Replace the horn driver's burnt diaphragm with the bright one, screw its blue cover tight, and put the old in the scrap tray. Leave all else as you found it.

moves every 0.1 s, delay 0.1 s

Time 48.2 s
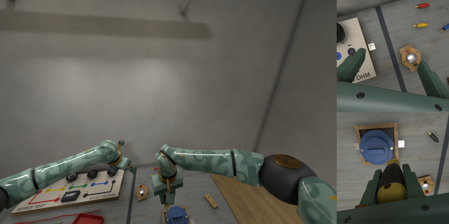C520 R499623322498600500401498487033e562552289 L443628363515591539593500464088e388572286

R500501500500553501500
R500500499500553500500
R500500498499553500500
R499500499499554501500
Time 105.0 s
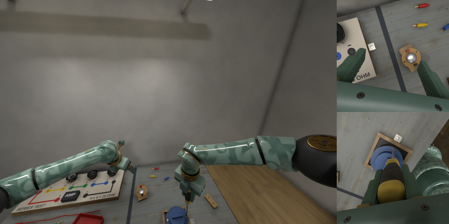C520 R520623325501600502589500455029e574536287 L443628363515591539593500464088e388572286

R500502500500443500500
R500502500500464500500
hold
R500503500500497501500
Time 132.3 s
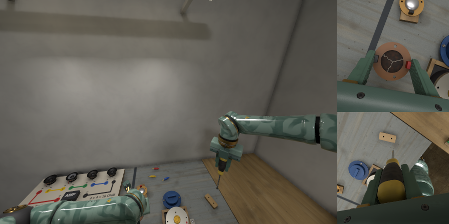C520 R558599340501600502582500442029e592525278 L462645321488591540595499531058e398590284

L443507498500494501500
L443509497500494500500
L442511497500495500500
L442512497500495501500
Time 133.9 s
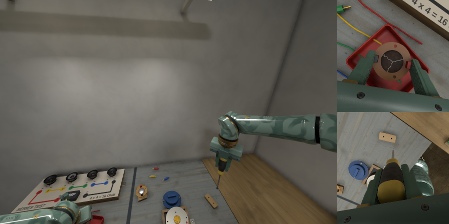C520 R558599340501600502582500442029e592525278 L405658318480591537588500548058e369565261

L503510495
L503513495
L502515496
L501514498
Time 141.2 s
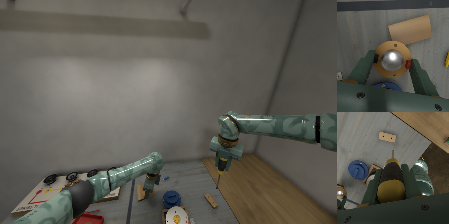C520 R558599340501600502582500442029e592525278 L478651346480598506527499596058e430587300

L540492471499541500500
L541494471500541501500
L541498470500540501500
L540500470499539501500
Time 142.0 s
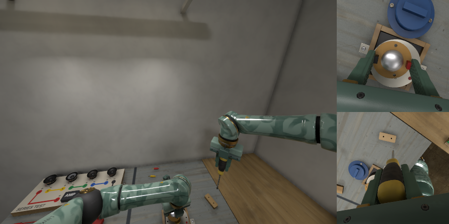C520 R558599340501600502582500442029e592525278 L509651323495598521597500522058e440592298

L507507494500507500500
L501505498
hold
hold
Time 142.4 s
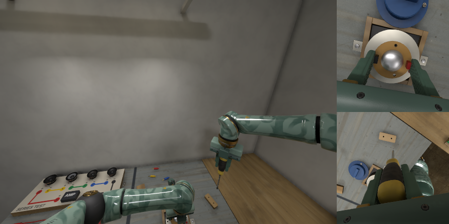C520 R558599340501600502582500442029e592525278 L510654322496598521599500516058e441594297

L500499500
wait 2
L501500500500501500500
L501501499
L501501499500501500500
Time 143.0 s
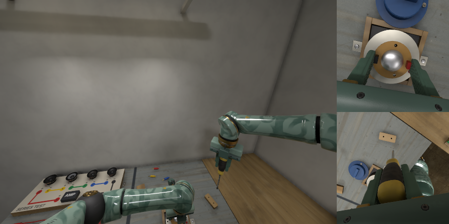C520 R558599340501600502582500442029e592525278 L511654322497598521599500515058e441594297

L500502499
L500503499
L500505500
L500505500
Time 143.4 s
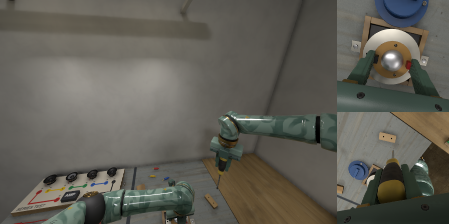C520 R558599340501600502582500442029e592525278 L511655322497598521599500515058e441594297

L500499499
hold
hold
hold
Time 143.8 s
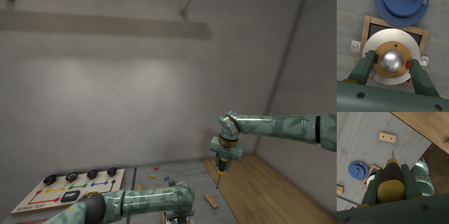C520 R558599340501600502582500442029e592525278 L511655322497598521599500515058e441594296

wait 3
L499499500
L499498500
L499498500
hold
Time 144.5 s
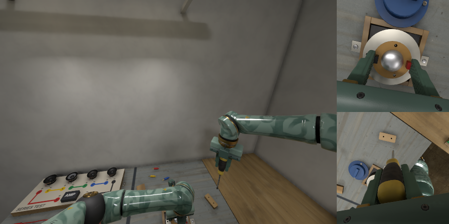C520 R558599340501600502582500442029e592525278 L511655322497598521599500515058e441594297

L500500500
L500502500
L500504499
L500505499
L500498500
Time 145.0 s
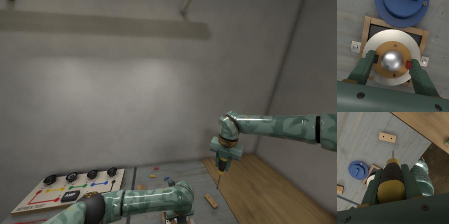C520 R558599340501600502582500442029e592525278 L511656322497598521599500515058e441595296

hold
hold
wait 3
L499499499
L499498499
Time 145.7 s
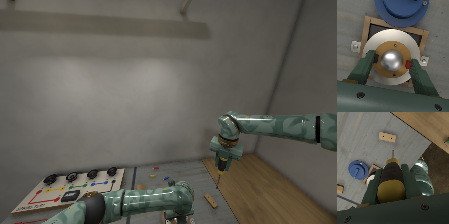C520 R558599340501600502582500442029e592525278 L511655322497598521599500515058e441594296

L500497499500499500500
hold
L500500499
L500502499
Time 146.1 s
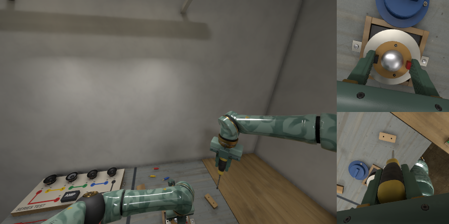C520 R558599340501600502582500442029e592525278 L510655322497598521599500516058e441594297

L500504499
L500505499
L500505500
L500503500
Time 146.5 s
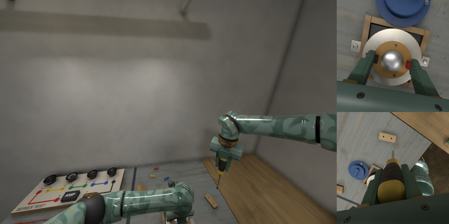C520 R558599340501600502582500442029e592525278 L510657322496598521599500516058e442595296

L500502499
L500499499
hold
hold
hold
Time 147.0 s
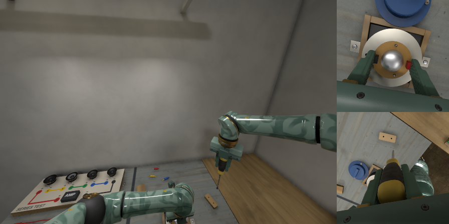C520 R558599340501600502582500442029e592525278 L511657322497598521599500516058e441595296

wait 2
L500501500
L499501500500500500512
L499501499
hold
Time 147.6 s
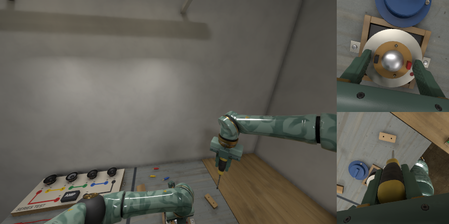C520 R558599340501600502582500442029e592525278 L510657322497598521599500516070e441595296

hold
hold
L500496499
L500492500
L500487503500502500500
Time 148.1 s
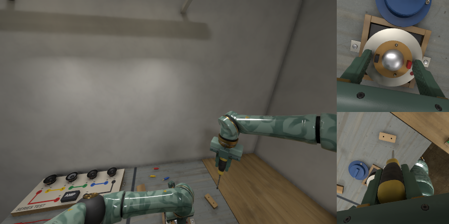C520 R558599340501600502582500442029e592525278 L511656322497598521599500516070e441594296

L499483508500504499500
L497484517501508498500
L496487526501513498513
L494493537501519498500
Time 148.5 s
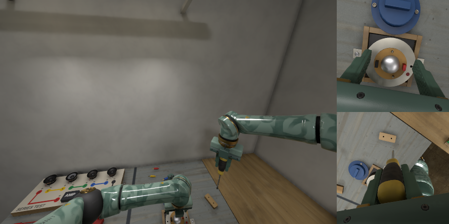C520 R558599340501600502582500442029e592525278 L510650329501598522600498503072e438591299

L493499543502523497500
L493505541503522497500
L494507535503519498500
L497507523503514498500
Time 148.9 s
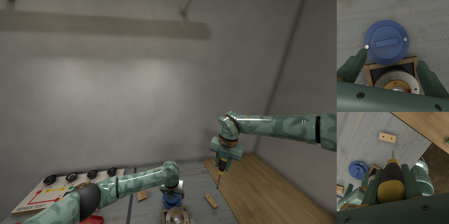C520 R558599340501600502582500442029e592525278 L507651346512597522596494472083e436588300

L498506513503509498500
L498504505
L499502501500501500500
hold
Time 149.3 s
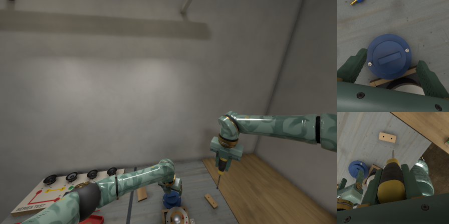C520 R558599340501600502582500442029e592525278 L506653350516596523593493464083e436588300

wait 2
L500499499
hold
L501499499
hold
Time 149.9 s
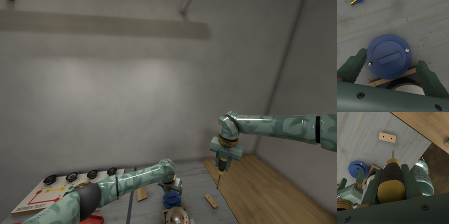C520 R558599340501600502582500442029e592525278 L507653350516596523593493464083e436588300

L500500499
hold
hold
L499504499500500500497
L499509499
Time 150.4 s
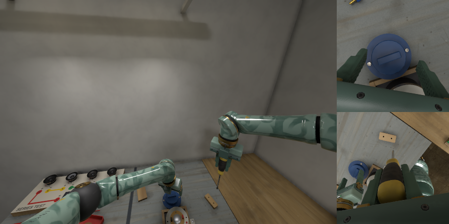C520 R558599340501600502582500442029e592525278 L507653350516596523593493464083e436588300

L499515499
L499519499
L499520499
L499518499
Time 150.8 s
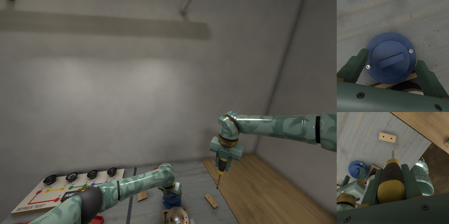C520 R558599340501600502582500442029e592525278 L506661349516596523593493464080e438591299

L500513499501500500497
L500507500
L500503500
hold
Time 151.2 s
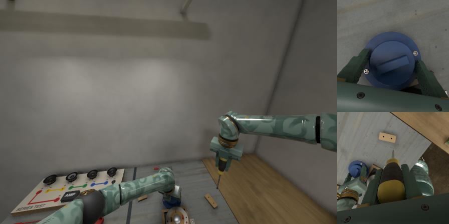C520 R558599340501600502582500442029e592525278 L506666350516596524593494464077e440593297

hold
L500499499500500500497
hold
L500499499500500500497
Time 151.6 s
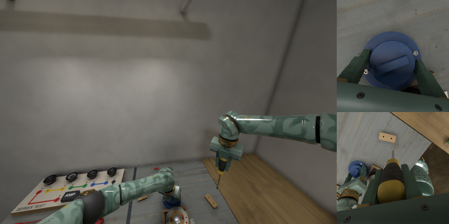C520 R558599340501600502582500442029e592525278 L506666349516596524593494464074e440593297

hold
L500499500500500500497
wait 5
L499497500500500500490
L499494501
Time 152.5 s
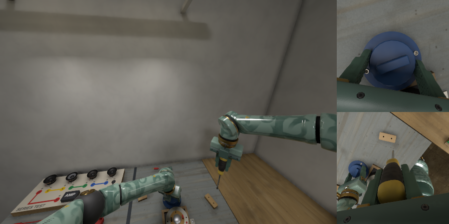C520 R558599340501600502582500442029e592525278 L506666349516596523593494464072e440593297

L499488502
L499482504
L499475506501500500500
L499470505502500500500
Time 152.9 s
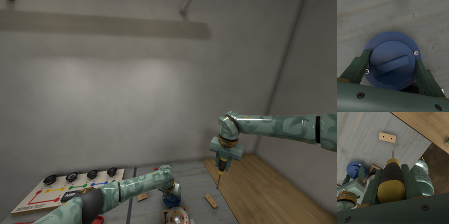C520 R558599340501600502582500442029e592525278 L506660351516596524593494464072e438590299

L500469501503500500500
L501471495503500501500
L503478484503500501500
L505485475503500501500
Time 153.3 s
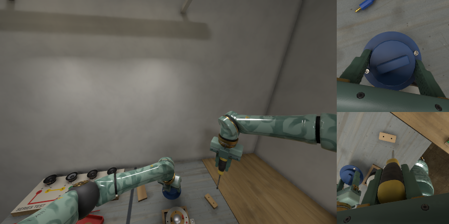C520 R558599340501600502582500442029e592525278 L506647350515595528593496464072e433587301

L507492466503501500500
L508496459503501500500
L508500457503500501500
L508502461502500501500
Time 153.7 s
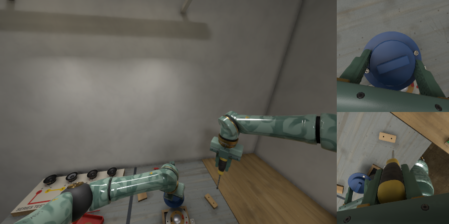C520 R558599340501600502582500442029e592525278 L509644335515593532593498463072e430589299

L507506468501500500500
L504509478501500500500
L502512487
L501513494
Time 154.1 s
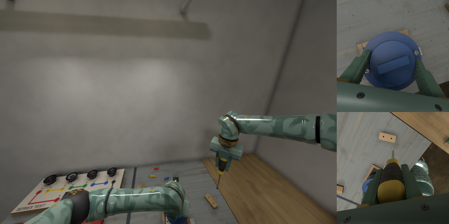C520 R558599340501600502582500442029e592525278 L511647324514593534593500463072e431593297

L500510498
L500506499
L500503500
hold
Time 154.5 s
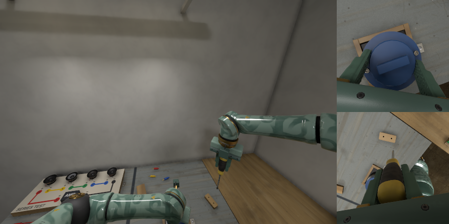C520 R558599340501600502582500442029e592525278 L511651322514593534593500463072e431595295

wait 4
L499499500
hold
hold
hold
L500502498501501500500
L500504497
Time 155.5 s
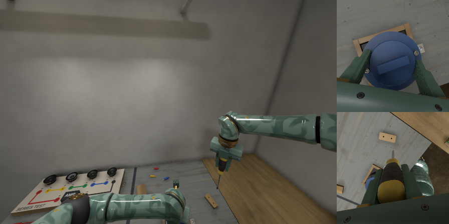C520 R558599340501600502582500442029e592525278 L511652323514593534593500463072e431595295

L499505498
L499505499
L500503499
hold
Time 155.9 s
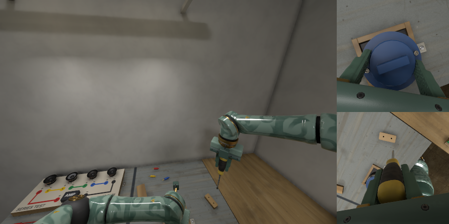C520 R558599340501600502582500442029e592525278 L511654322514593535593500462072e431595295

hold
hold
L500500500
L499501500
L499501499
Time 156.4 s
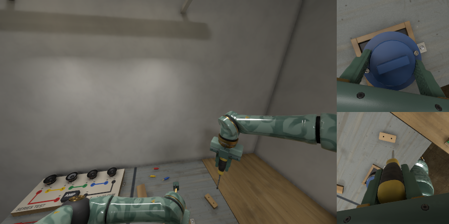C520 R558599340501600502582500442029e592525278 L511654322514593535593500462072e431596295

L500501499
L500502499
hold
L500500500
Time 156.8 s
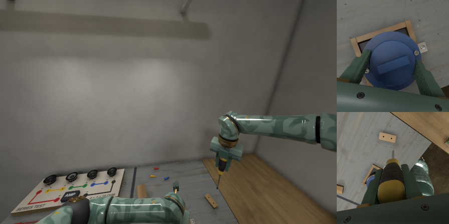C520 R558599340501600502582500442029e592524278 L511656322514593535593500462072e431596294

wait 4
L499500500
hold
L500502499
L500502499
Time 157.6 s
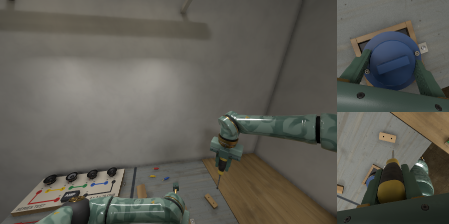C520 R558599340501600502582500442029e592525278 L511656322514593535593500462072e431596294

L500501499
hold
hold
L500499500
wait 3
L500500499500500500512
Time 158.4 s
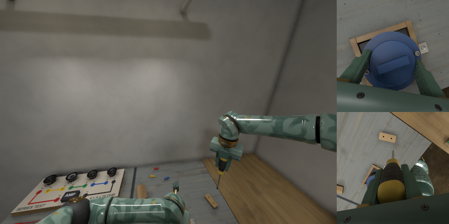C520 R558599340501600502582500442029e592525278 L511656322514593535593500462072e431596294

hold
hold
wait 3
L500496500
R499499499 L499491500
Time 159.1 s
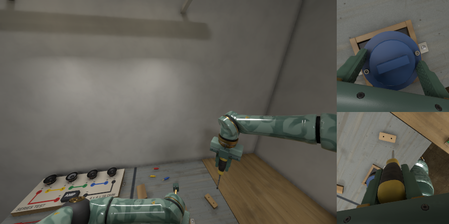C520 R558599340501600502582500442029e592525278 L511656322514593535593500462084e431596294

R494501497500498500500 L497484501
R486504494500494500500 L494479503
R476507490500490500500 L487474507
R466510486500486500500 L479472513501499500500
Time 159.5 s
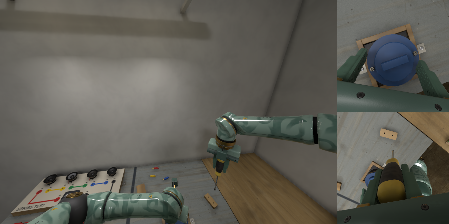C520 R553601338501600502586500449029e591525279 L508647324514593535592500462084e427592296

R456514482500482500500 L468473519
R451516480500480500500 L461476523
R451516480500479500500 L455478526
R456517481500479500500 L453480527501500500500
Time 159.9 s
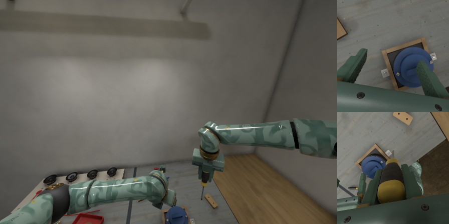C520 R535607330501600502596500472029e585526282 L494638332514592536593500463084e417586298

R466518485500479501500 L454483527
R475518489500479501500 L453485527501499500500
R486517494500482500500 L453487528
R493515497500485500500 L451489529501499500483
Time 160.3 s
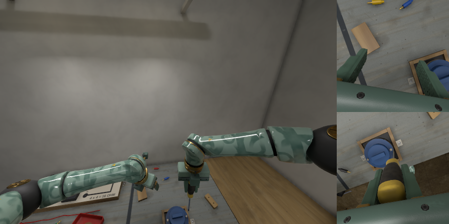C520 R521616325500600502600500506029e576531286 L472630346515592537593500463084e398576293

R497511499500489500500 L450492528
R499507500500493500500 L452494527501500500500
R500503499500496500500 L457496525501500500500
L463498521501499500500
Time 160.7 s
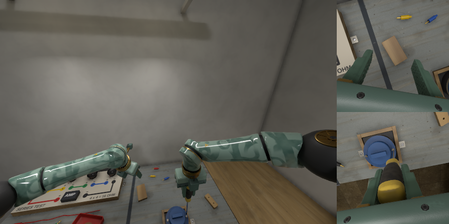C520 R520619325499600502598500518029e575534286 L453628357515591538593500464067e391572289

L474500515
L483500509
L492500504
L498499501
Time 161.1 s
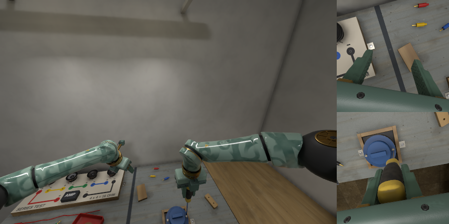C520 R520619324499600502598500519029e575534286 L443628363515591539593500464067e387570287

hold
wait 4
L501500499
hold
hold
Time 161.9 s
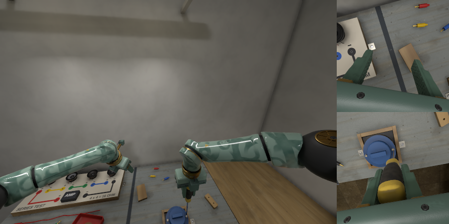C520 R521619324499600502598500519029e575534286 L443628363515591539593500464067e388570287

hold
R500502499501500500500
R500505499
R501506499
R500505500
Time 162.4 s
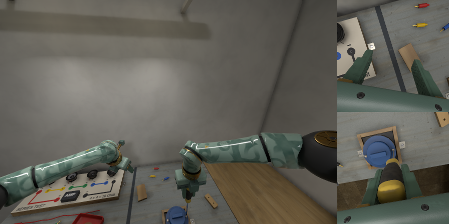C520 R521620324499600503598500519029e575534287 L443628363515591539593500464067e388570287

R500504500
R500504499500504500500
R500504499501525500500
R500503500501547500500
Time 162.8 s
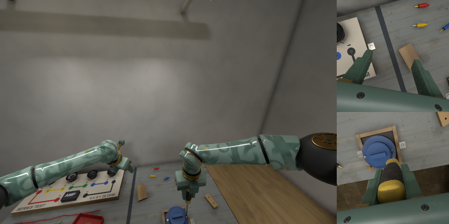C520 R521622324499600503599500516029e575536287 L443628363515591539593500464067e388570287

R500503500500557501500
R500503500500559501500
R500503500501560501500
R500503500501561501500
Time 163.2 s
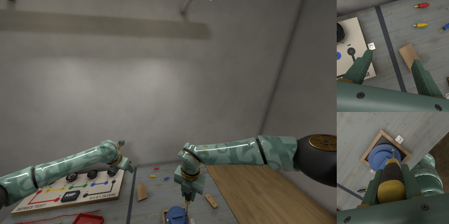C520 R520622324502600502582500443029e574537287 L443628363515591539593500464067e388570287

R500503500501561501500
R500503501501559501500
R500503501501559501500
R500503500501560501500
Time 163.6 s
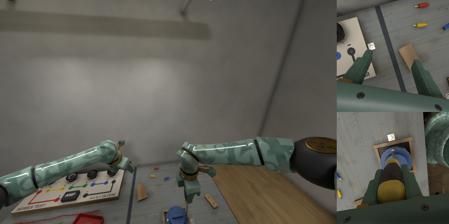C520 R520622324503600500507500400029e574538288 L443628363515591539593500464067e388570287

R501503501501560501500
R501503501501560501500
R501503501501560501500
R501503500502560501500
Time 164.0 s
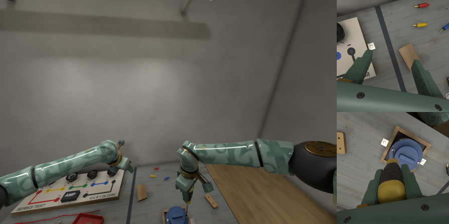C520 R520622325502600498420500441029e575542288 L443628363515591539593500464067e388570287

R501503500501560501500
R500503501501560500500
R500503501501560500500
R501503500501560500500
